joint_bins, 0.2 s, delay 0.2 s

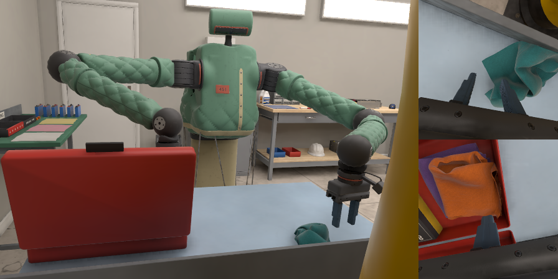R joints 97 60 -112 109 -99 68 52, 756 -362 136, 14 0 -99, 1 100 0, 0. L joints 71 28 -76 78 72 -90 55, 915 123 92, 0 0 -100, 13 -99 0, 46. Torso joints 757. Base. Camera 1623 -450 504, -95 23 -22, 22 97 4

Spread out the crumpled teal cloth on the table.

128 128 128 128 128 128 128 1 128 127 124 124 129 132 125 106 128 128 128 128
